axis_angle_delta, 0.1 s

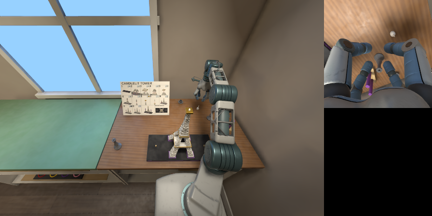R 702 -155 193, -1 0 -100, 24 -97 0, 42, tips 0 -30 158, 30 0 157, 0 30 157, -30 0 157. Base. Head 0 45. Camera 21 163 754, 71 0 -71, 0 -100 0

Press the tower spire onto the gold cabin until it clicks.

position: 2.9 -1.5 -3.7; rotation: -0.01 -0.04 -1.00 17.1; gripper: 4.2; thumb: 0.0 0.0 -0.1; index: 0.0 0.0 0.0; middle: 0.0 0.0 0.0; ring: 0.1 0.0 0.0
base: 0.0 0.0 0.0
